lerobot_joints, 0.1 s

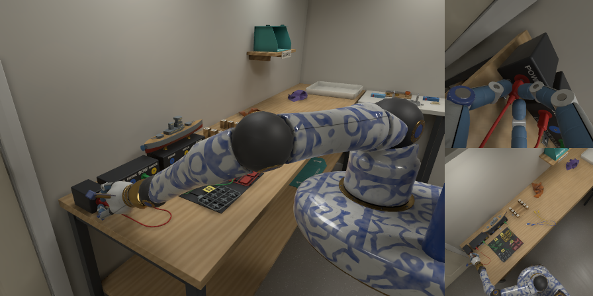R joints 114 -82 129 82 40 -12 91, 712 291 41, 89 -1 -46, 21 -88 43, 13, tips 0 -18 145, 7 4 144, -15 9 145. Torso joints 578. Base. Camera 49 671 514, 51 -76 -41, -83 -55 0
{"j1.pos": 114.0, "j2.pos": -81.8, "j3.pos": 129.3, "j4.pos": 82.5, "j5.pos": 40.0, "j6.pos": -11.6, "j7.pos": 90.8, "grip.pos": 9, "thumb_x.pos": 0.0, "thumb_y.pos": -18.2, "thumb_z.pos": 145.3, "index_x.pos": 6.5, "index_y.pos": 3.6, "index_z.pos": 144.1, "middle_x.pos": -15.1, "middle_y.pos": 9.1, "middle_z.pos": 145.5, "t1.pos": 577.7, "forward.pos": 0.0, "left.pos": 0.0, "turn_left.pos": 0.0}

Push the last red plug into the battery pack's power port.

{"j1.pos": 113.7, "j2.pos": -80.6, "j3.pos": 131.1, "j4.pos": 84.7, "j5.pos": 38.3, "j6.pos": -14.1, "j7.pos": 91.0, "grip.pos": 9, "thumb_x.pos": 0.0, "thumb_y.pos": -17.1, "thumb_z.pos": 146.3, "index_x.pos": 7.1, "index_y.pos": 4.3, "index_z.pos": 146.1, "middle_x.pos": -14.1, "middle_y.pos": 8.1, "middle_z.pos": 146.5, "t1.pos": 577.7, "forward.pos": 0.0, "left.pos": 0.0, "turn_left.pos": 0.0}
